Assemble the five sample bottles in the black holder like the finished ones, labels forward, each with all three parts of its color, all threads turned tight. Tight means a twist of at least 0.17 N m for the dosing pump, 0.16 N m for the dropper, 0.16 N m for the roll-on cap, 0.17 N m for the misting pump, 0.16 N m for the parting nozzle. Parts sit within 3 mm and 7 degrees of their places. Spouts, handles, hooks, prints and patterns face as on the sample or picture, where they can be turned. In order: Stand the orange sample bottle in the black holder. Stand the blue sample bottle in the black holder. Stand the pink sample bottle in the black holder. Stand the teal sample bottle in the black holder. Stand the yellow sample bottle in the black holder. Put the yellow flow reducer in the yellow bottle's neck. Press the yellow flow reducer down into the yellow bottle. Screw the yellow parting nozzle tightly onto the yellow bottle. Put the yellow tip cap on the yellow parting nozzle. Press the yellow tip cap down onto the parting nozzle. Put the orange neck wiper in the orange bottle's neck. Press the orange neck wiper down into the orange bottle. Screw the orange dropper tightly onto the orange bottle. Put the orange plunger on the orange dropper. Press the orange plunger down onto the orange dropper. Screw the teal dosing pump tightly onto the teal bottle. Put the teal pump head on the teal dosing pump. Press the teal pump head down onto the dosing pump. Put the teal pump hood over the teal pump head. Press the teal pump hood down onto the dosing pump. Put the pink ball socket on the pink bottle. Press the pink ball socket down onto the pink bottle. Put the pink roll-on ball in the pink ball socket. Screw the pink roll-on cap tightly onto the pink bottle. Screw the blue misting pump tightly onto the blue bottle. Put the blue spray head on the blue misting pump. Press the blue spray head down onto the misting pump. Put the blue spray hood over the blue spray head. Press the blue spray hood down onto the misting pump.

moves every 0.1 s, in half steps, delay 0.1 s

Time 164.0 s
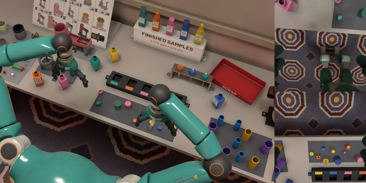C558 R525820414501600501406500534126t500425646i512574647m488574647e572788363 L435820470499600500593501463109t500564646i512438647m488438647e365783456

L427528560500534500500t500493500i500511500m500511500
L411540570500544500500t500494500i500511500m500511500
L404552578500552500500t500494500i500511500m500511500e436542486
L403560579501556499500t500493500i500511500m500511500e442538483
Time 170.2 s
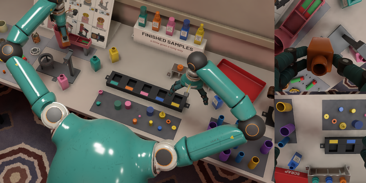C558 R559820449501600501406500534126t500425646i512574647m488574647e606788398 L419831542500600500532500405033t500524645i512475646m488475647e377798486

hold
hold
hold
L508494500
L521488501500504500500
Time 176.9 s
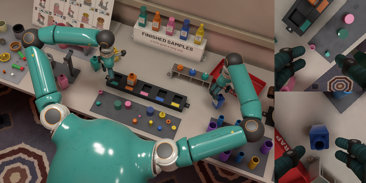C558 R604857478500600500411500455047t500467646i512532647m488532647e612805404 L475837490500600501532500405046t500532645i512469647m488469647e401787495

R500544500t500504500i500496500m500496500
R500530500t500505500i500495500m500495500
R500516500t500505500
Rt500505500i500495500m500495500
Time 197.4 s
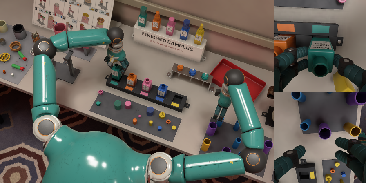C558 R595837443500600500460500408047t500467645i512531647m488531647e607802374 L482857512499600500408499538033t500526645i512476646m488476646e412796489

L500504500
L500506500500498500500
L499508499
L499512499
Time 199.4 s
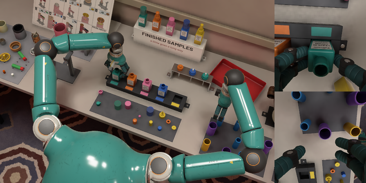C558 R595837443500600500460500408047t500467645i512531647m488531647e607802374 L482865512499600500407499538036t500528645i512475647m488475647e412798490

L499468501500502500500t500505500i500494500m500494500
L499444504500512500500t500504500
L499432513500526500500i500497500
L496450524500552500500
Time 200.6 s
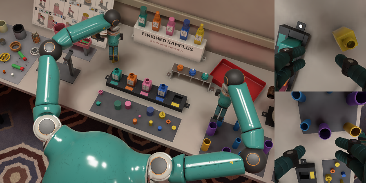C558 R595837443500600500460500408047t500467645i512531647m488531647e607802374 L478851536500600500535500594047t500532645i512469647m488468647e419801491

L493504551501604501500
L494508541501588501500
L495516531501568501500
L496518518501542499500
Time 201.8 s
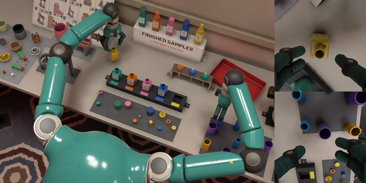C558 R595837443500600500460500408047t500467645i512531647m488531647e607802374 L477856546500600500589500545047t500532645i512469647m488468647e425807493

L500540500
L500542500
L500536500t500496500i500504500m500505500
L500524500t500495500i500505500
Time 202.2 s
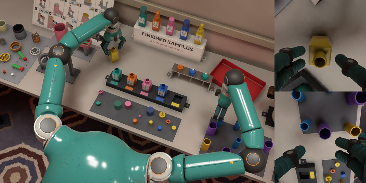C558 R595837443500600500460500408047t500467645i512531647m488531647e607802374 L477864546500600500590500544047t500532645i512469647m488468647e424811493

L500512500i500505500m500505500
Lt500495500i500505500m500505500
Lt500495500i500505500m500505500
Lt500498500i500505500m500506500
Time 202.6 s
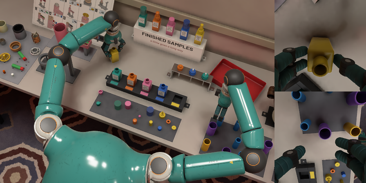C558 R595837443500600500460500408047t500467645i512531647m488531647e607802374 L477867546500600500590500544035t500527646i512475647m488475647e423812494

Lt500497499i500503499m500503499
Lt500490497i500507498m500507498
Lt500483494i500511496m500511496 B500496500
Lt500483494i500512496m500512496 B500489500
Lt500483494i500513496m500513496 B499480500
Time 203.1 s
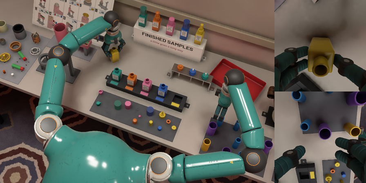C558 R598837443500600500460500408047t500467645i512531647m488531647e609802373 L479867545500600500590500544033t500526645i512476646m488476647e425812493

Lt500483495 B499474500
B498470500
B498469500
B499470500
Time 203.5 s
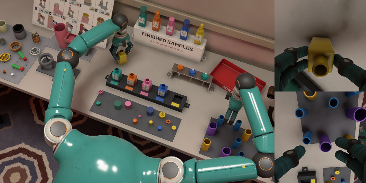C558 R610837437500600500460500408047t500467645i512531647m488531647e620802368 L491867539500600500590500544032t500525645i512476646m488476647e436812488

B499473499
B499477499
B499484500
B500492501
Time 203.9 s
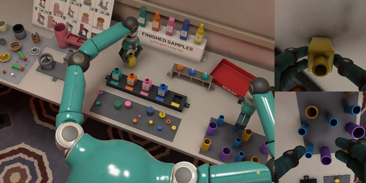C558 R619838434500600500460500408047t500467645i512531647m488531647e629802364 L500867536500600500590500544032t500525645i512476646m488476647e446812484

hold
hold
hold
hold
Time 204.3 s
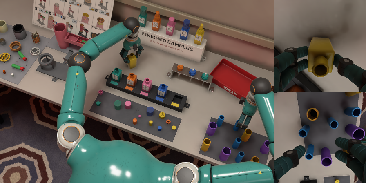C558 R618837434500600500460500408047t500467645i512531647m488531647e630802364 L500867536500600500590500544032t500525645i512476646m488476647e446812484

hold
hold
L506490494500508500500
L514476485500520500500
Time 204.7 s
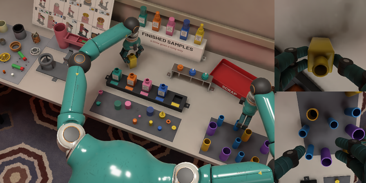C558 R618837434500600500460500408047t500467645i512531647m488531647e630802364 L500866536500600500591500542032t500525645i512476646m488476647e446811484

L534448467500546500500
L557422446500572500500
L574404427500592500500
L584402417500604500500
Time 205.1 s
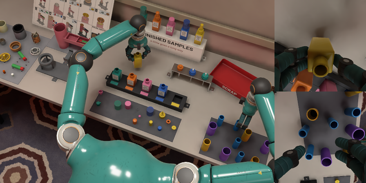C558 R618837434500600500460500408047t500467645i512531647m488531647e630802364 L511851525500600500600500495032t500525645i512476646m488476647e451804482

L588410413500610500500
L590426414500610500500
L590454414499610499500
L590484414499610499500
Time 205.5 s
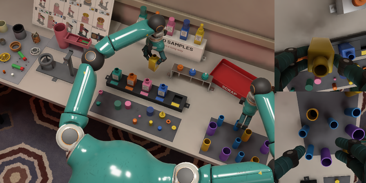C558 R618837434500600500460500408047t500467645i512531647m488531647e630802364 L530835506500600500564500423032t500525645i512476646m488476647e465797477

L590506414500608500500
L587520417500606500500
L580546424499600499500
L566572439499586499500e544534489
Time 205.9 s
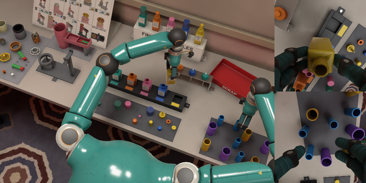C558 R618837434500600500460500408047t500467645i512531647m488531647e630802364 L551842487500600499483499402032t500525645i512476646m488476647e479800472

L543582461500556500500e524538498
L522578480500530500500e506538506
L507558493499512499500
L501532499
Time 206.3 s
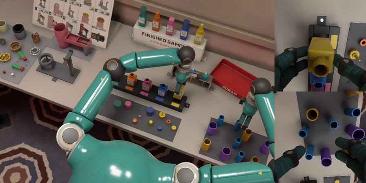C558 R618837434500600500460500408047t500467645i512531647m488531647e630802364 L555856483499600499462499407032t500525645i512476646m488476647e483808473

L500512500
hold
hold
L499502501
L500506500
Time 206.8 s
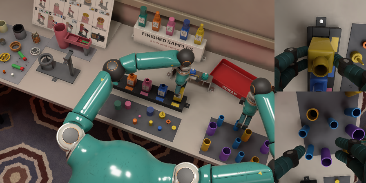C558 R618837434500600500460500408047t500467645i512531647m488531647e630802364 L555857483500600499463499407032t500525645i512476646m488476647e482809473

L500508500501498501500
L500510500
L500512500
L500516500
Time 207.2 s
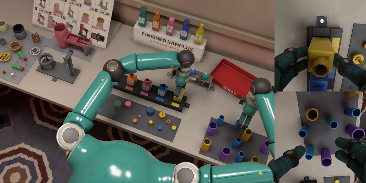C558 R618837434500600500460500408047t500467645i512531647m488531647e630802364 L555860483499600499463499407032t500525645i512476646m488476647e482810473

L500518500
L500518500
L500518500
L500516500
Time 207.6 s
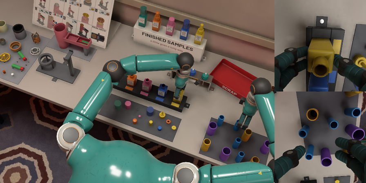C558 R618837434500600500460500408047t500467645i512531647m488531647e630802364 L555864483499600499463499407032t500525645i512476646m488476647e482812474

L500512500
L500508500
hold
hold
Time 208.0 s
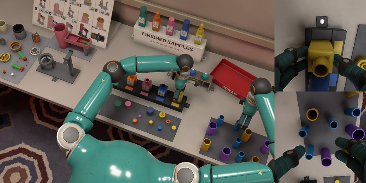C558 R618837434500600500460500408047t500467645i512531647m488531647e630802364 L555865483499600499463499407033t500526645i512475646m488475647e482813474

L500500500t500487496i500509497m500510497
L500498500t500496499i500503499m500503499
Lt500501500i500499500m500499500
L501496501t500502500i500498500m500498500
L500484500t500503500i500497500m500497500
L500468500t500504500i500496500m500496500
L500442500t500505500i500495500m500495500
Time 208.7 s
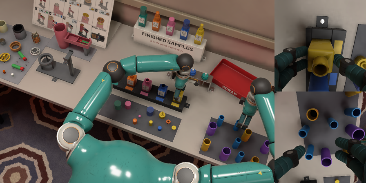C558 R618837434500600500460500408047t500467645i512531647m488531647e630802364 L555863483499600499463499407039t500529645i512473647m488473647e482811474

L500426500t500503500
L501434499
L500456500
L500478500
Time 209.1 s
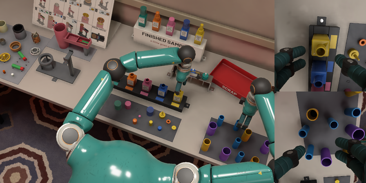C558 R618837434500600500460500408047t500467645i512531647m488531647e630802364 L555848483499600499463499407046t500532645i512469647m488469647e484804471

hold
hold
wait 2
B500501500
B503505500
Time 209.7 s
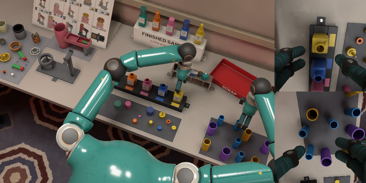C558 R618837434500600500460500408047t500467645i512531647m488531647e630802364 L555847483499600499463499407046t500532645i512469647m488468647e484804471

B509511500
B515519500
L497502506 B519526500
B522530500
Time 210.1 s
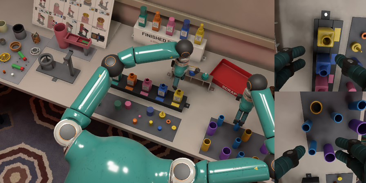C558 R612837444500600500460500408047t500467645i512531647m488531647e625802372 L549848492499600499463499407046t500532645i512469647m488468647e479804479

B523531500
B522530499
B519526499
B515521500
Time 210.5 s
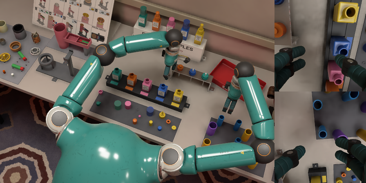C558 R604837455500600500460500408047t500467645i512531647m488531647e616802385 L541848504499600499463499407046t500532645i512469647m488468647e470804492

B510514500
hold
hold
hold
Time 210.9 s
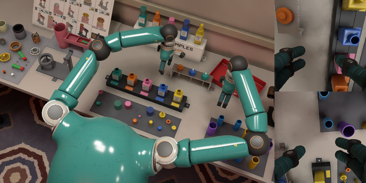C558 R602837458500600500460500408047t500467645i512531647m488531647e613802389 L539847507499600499463499407046t500532645i512469647m488468647e467804496

hold
hold
hold
hold
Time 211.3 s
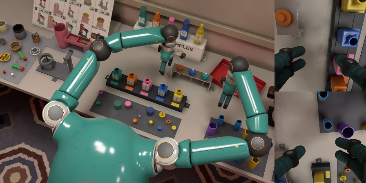C558 R602837458500600500460500408047t500467645i512531647m488531647e613802389 L539847507499600499463499407046t500532645i512469647m488468647e467804496

L501498493500502500500
L502496483500504500500t500496500i500504500m500504500
L507496457500508500500t500495500i500505500m500505500
L512500429500516500500i500505500m500505500
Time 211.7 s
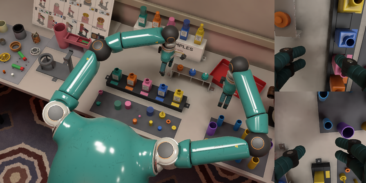C558 R602837458500600500460500408047t500467645i512531647m488531647e613802389 L540847501499600499459499409039t500528645i512472647m488472647e468803495

L514502403500524500500t500495500i500505500m500505500
L517504386500528500500t500495500i500505500m500505500
L518522379500532500500t500498500i500501500m500502500
L521544379500534500500t500493499i500506499m500506499
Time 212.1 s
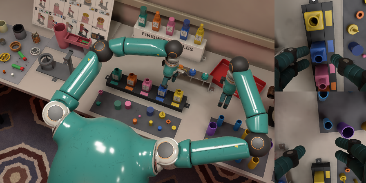C558 R602837458500600500460500408047t500467645i512532647m488531647e613802389 L543849480499600500442500418031t500524645i512476647m488476647e472803493

L521566379499534499500t500497499i500502499m500502499
L520582383499530499500t500492498i500506499m500507499
L516588396500526500500t500502501i500499501m500499501
L513582416500520500500i500499501
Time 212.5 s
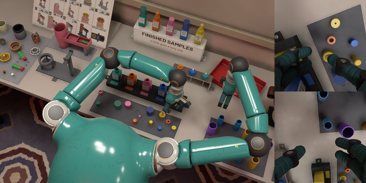C558 R602837458500600500460500408047t500467645i512531647m488531647e613802389 L548868452499600501424500435023t500520645i512479646m488480646e481811488

L509556447499510499500
L502530474499504499500m500499500
L501512493t500501500
L501504499
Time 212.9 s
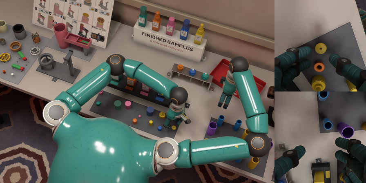C558 R602837458500600500460500408047t500467645i512531647m488531647e613802389 L548874447500600500422500438027t500523646i512478647m488478647e484815485

hold
L500500500
hold
L500506500
L500512500
L500518500
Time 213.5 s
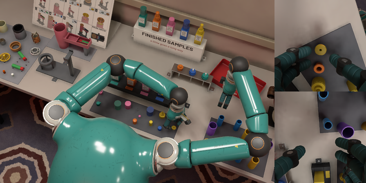C558 R602837458500600500460500408047t500467645i512531647m488531647e613802389 L548875447500600500422500437028t500523646i512478647m488478647e484816485

L500520500t500496500i500504500m500504500
L500516500t500495500i500505500m500505500
L500510500t500495500i500505500m500505500
Lt500498499i500502499m500502499
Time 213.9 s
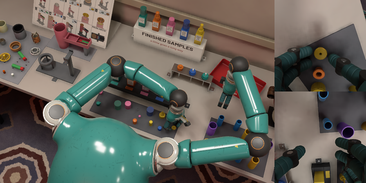C558 R602837458500600500460500408047t500467645i512531647m488531647e613802389 L548878447500600500422500438021t500519646i512482647m488482647e485818485

Lt500498499i500502499m500502499
Li500501500
Lt500498500i500501500
Lm500501500
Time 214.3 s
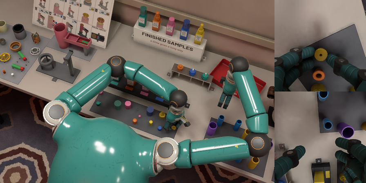C558 R602837458500600500460500408047t500467645i512531647m488531647e613802389 L548879447500600500422500438017t500517645i512483646m488484646e485818485

hold
L500498500
L500490500
L500476503
